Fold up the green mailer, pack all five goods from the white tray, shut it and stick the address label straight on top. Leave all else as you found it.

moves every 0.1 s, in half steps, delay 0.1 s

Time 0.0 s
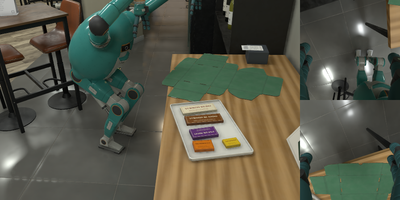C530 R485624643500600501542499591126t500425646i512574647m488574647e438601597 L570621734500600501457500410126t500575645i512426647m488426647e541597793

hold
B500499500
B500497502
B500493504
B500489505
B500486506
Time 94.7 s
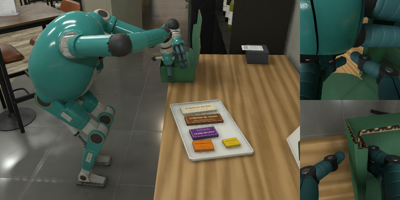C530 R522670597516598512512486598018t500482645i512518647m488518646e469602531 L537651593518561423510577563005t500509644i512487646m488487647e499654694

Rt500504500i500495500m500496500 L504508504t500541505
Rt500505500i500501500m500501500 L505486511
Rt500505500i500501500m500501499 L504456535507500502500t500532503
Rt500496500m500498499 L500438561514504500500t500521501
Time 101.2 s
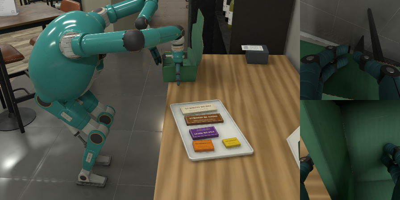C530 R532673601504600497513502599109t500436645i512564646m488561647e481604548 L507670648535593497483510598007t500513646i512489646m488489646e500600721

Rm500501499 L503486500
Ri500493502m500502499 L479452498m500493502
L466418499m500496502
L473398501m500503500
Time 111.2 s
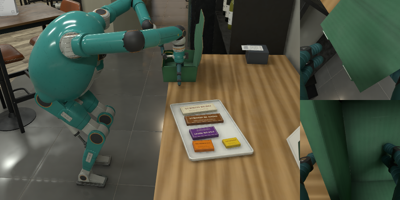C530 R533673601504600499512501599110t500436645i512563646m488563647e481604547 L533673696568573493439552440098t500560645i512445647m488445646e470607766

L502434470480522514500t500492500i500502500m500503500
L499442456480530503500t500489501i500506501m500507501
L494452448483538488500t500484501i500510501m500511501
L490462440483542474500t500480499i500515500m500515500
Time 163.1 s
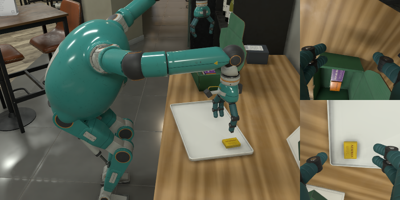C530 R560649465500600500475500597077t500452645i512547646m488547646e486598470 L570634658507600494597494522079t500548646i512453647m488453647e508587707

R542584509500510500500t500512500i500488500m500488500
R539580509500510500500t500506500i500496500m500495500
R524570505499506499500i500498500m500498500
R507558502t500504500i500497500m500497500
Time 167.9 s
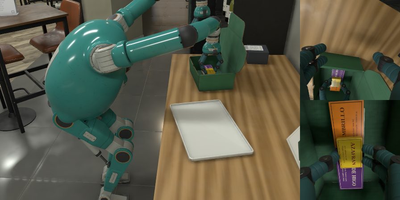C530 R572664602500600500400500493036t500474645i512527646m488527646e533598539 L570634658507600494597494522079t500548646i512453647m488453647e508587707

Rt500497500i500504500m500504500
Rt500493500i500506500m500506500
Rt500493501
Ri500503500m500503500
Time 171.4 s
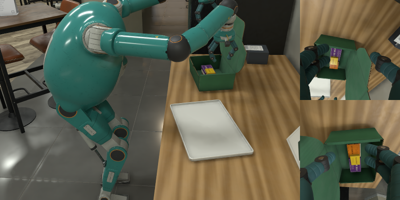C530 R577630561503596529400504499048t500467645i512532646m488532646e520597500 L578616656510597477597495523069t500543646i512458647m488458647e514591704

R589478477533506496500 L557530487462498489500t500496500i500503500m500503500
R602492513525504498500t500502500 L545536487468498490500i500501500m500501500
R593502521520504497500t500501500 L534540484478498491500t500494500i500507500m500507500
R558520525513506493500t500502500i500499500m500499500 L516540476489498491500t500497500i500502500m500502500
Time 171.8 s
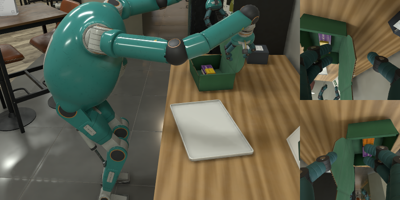C530 R593625552507585552400505505044t500469645i512531646m488531646e521599502 L590623652517586451597496525060t500539645i512462646m488462647e515600704

R518540530504508490500t500508498i500494499m500494499e497524494 L502542470497496491500t500491499i500507500m500507500
R495552532499506490500t500504500i500495500m500495500 L496544470500494492500t500496500i500504500
R491550534499506490500i500496500m500496500 L496544470500494492500t500495500i500506500m500505500
R494538525t500503500i500497500m500498500 L497534480t500496500i500505500m500505500
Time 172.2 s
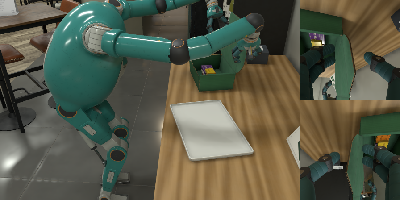C530 R600632558514581556401510509035t500475645i512527646m488527646e523603506 L592632646523582448596491528047t500531645i512468646m488468647e514607705

R497514511500502497500t500500501i500500501m500500501 Lt500496500i500505500m500505500
Rt500503500i500498500m500498500 Lt500496500i500505500m500505500
Rt500499500i500499500m500499500 Lt500493499i500505499m500505499
Rt500499500i500499500m500499500 L500500500t500500501i500501500m500501500
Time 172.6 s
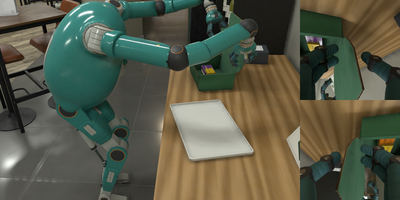C530 R599636561517581556402513511032t500476646i512525647m488526647e521606503 L591636644525582448595489529037t500527645i512474646m488474647e513609706

Lt500500501i500501500
Rt500505500i500495500m500495500 Lt500496501i500504501m500504501
R500500500500502500500t500505500 L501500499500498500500m500504500
R497500500499504501500t500510500i500490500m500490500 L501500499501496501500t500489500i500509500m500510500
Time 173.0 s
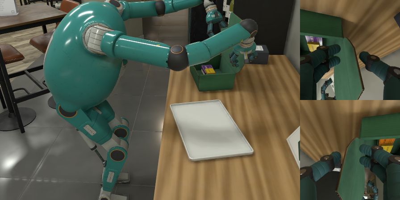C530 R599636562517581556402513511028t500477645i512522647m488523647e522606503 L591636644525582448595489529029t500523646i512477647m488477647e513609706

Rt500503499i500498499m500498499 L500500497501496501500t500494500i500506500m500506500
R499500499500502503500t500501500i500499500m500499500 Lt500494500i500506500m500505500
Rt500504500i500495500m500495500 L500500500t500494500i500505500m500505500
Rt500504501i500496501m500496501 Lt500494500i500506500m500505500
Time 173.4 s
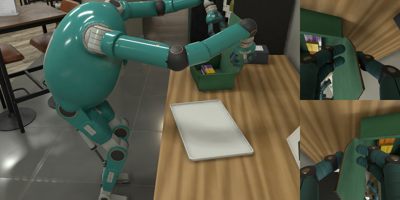C530 R599637561517582555402512513018t500482645i512518646m488518646e521606503 L592636643526582449594490531014t500515646i512484647m488484647e513609705

Rt500504500i500495500m500495500 Lt500494500i500506500m500505500
Rt500505500i500495500m500495500 Lt500494500i500506500m500505500
Rt500505500i500494500m500495500 Lt500497500i500506500m500505500
Rt500505500i500495500m500495500 Lt500500499i500501499m500506499
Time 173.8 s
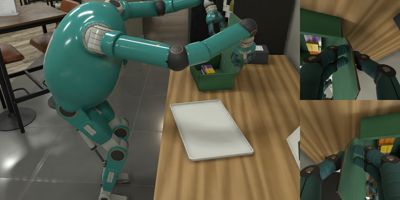C530 R599637561517582555402512513006t500488645i512512647m488512647e521606503 L592636643526582449594490531002t500509646i512490647m488490647e513609705

Rt500505500i500494500m500495500 Lt500496498i500503499m500502499
Rt500502499i500498499m500498499 Lt500486494i500509496m500507497
Rt500510495i500492496m500492496 Lt500478489i500515493m500513494
Rt500518490i500486493m500486493 Lt500475486i500519491m500517492
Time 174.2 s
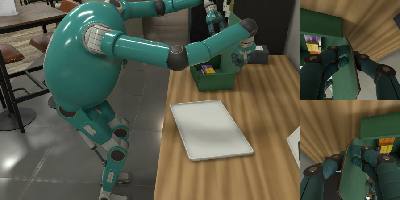C530 R599636561517581555402512513001t500491646i512508647m488510647e521606503 L592636643526582449594490531000t500507646i512491647m488491647e513609705

Rt500522487i500483491m500482491 Lm500518491
R493498501500510503500 L494498497500490506500
R476494507498540516500 L478494488498460518500
R460492514500568528500 L462492478495434527500i500519491
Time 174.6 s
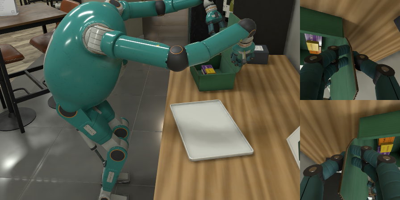C530 R598637562518582554402509520000t500493645i512507646m488508646e521606502 L591636643526583451592493538000t500506646i512492647m488492646e513609706

R453490523505580531500e481486466 L458492468488424528500
R456494532511582528500e485486473 L464494460483422525500
R464494540517582526500e489492483 L471496456478420521500e500494503
R470494546521582522500e493496490 L477496450476420518500e504496496
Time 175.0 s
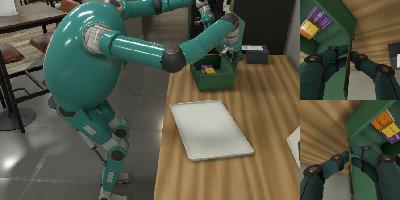C530 R589636566528585544430487570000t500493644i512507646m488508646e517604495 L583635637535585460557514581000t500506645i512492647m488492646e511608709

R477496551525582515500 L482496447473420512500
R478502546528574500500 L482504450473430498500t500479488i500520490
R470520529526546472500 L471522467479460467500
R462534512521518447500t500518490i500482491 L459536484488488442500
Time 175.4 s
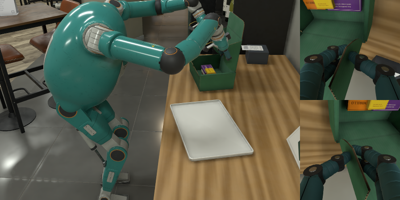C530 R584636575547579540477468592000t500494643i512508646m488508646e515605493 L579636628552579468509532594000t500505645i512491648m488491647e512608707

R457538505517498439500 L458540491494504436500
R463542502514492439500 L462544492495508441500
R470546501511490442500 L469546494497510442500t500480489i500522488m500519490
R476550501508488442500 L475550494498512443500e418622510
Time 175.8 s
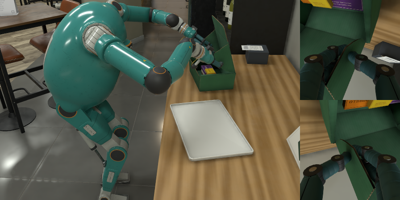C530 R576643575575548547464470588000t500495643i512509647m488508646e503617482 L572643627580548465523529593000t500505644i512490648m488491647e501622716

R480552503508488442500 L479552493500512442500e397648491
R484542501505492456500t500517492i500480490m500482491 L485542496501508458500e411618483
R491524503502496479500 L492522497500506480500
L497508494
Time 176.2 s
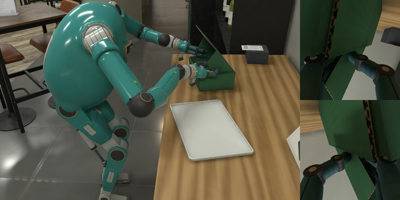C530 R572651575583518552451481585000t500494643i512508647m488508646e487640480 L568651627590518460537519591000t500505644i512491648m488491647e483647716

hold
Lt500481490
Rt500516492i500482491m500484492
R500504503499494501500t500507497i500492497m500493497 L500502497501506501500
R501504499496490501500t500499500i500501500m500501500 L499502501504510501500
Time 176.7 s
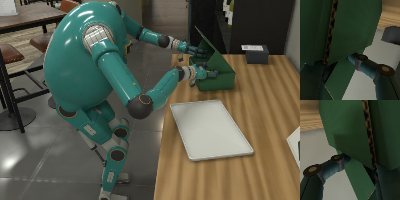C530 R572651575584517552450482585000t500494644i512508647m488508646e486642480 L568651627590517460537518591000t500505644i512491648m488491647e481649715

R501504496493488501500t500498500i500502500m500502500 L500500503506512503500
R501504496492488500500t500497500i500503500m500503500 L500500503507514504500
R503504494t500497500i500503500m500503500 L500500503507514504500
Rt500497500i500502499m500501500 L500500503507512504500
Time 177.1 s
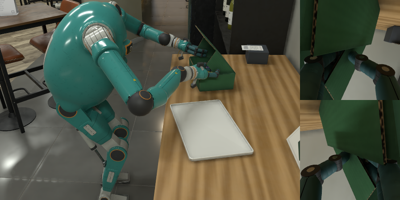C530 R572651574580519557444486582003t500490644i512511647m488511647e487637478 L568650628587521455543514589000t500505644i512491648m488491647e482644719

R486498497500494500500t500488501i500509499m500509500 L500500500506510503500
R465494495501486501500t500492502i500502500m500502500
R449492494503480500500t500487501i500507500m500508500 L500504497
R448490492503480500500t500493500i500503500m500503500 Lt500482491i500523487m500520489
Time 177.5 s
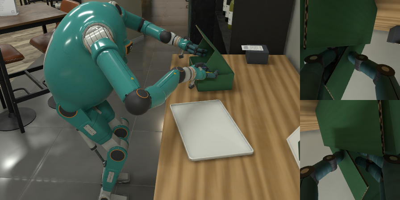C530 R567650574575519563439485578019t500480646i512517647m488516647e484634475 L568650628585523452547511588000t500505644i512491648m488491647e483638721

R462478487501488510500t500489500i500510500m500510500
R482458481497498525500t500496500i500508500
R492448477495504535500t500499500
R493448473494508537500t500502500
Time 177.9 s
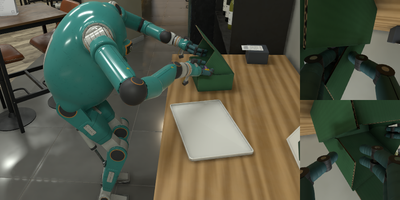C530 R560644571568528567436478574037t500471646i512525647m488525647e482620468 L568650628584523452547511588000t500505644i512491648m488491647e483638722

R493450473492508538500t500499500i500502500m500503500
R495452474494506537500t500496500i500505500m500506500
R495454477492504535500i500505500
R496456479492504532500
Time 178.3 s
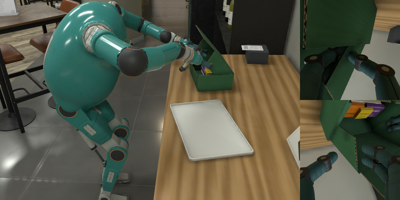C530 R558635565562549562448466579042t500469646i512529647m488529647e483593467 L568650628584523452547512588000t500505644i512491647m488491647e483638722

R493454482494504534500 Lt500483492m500521489
R495456483494504534500
R499452493491494531500t500494500i500506500m500505500
R514446517483468525500e557486533
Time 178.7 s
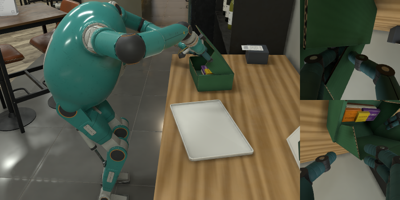C530 R557625560550566557459460582047t500468646i512532647m488532647e482583468 L568650628584523452547512588000t500505645i512491647m488491647e483638722

R530438540476444521500e598494558
R535434553473432518500t500494500i500506500m500506500
R533436554474432517500t500494500i500506500m500509500
R533440551473434515500t500499500i500501500m500503500
